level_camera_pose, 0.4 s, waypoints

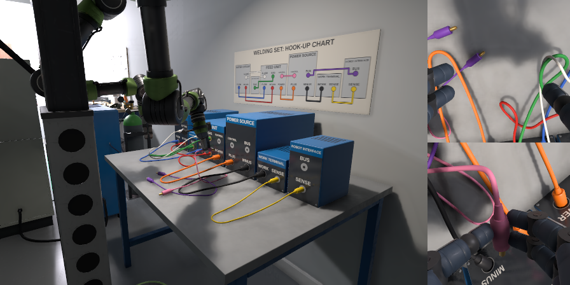R -34 285 1107, 19 89 41, -11 -40 91, 11, tips 0 -13 144, 12 16 146, -12 15 146. L -317 229 1194, 5 100 2, -30 0 95, 84, tips 0 51 145, 12 -50 147, -12 -50 147. Base. Camera 1230, 0 22 97, 100 0 0
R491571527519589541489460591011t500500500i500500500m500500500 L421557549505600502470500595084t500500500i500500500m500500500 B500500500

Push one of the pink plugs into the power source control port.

R503569540514597518444492583000t500521490i500477490m500478490 L421557549505600502470500595085
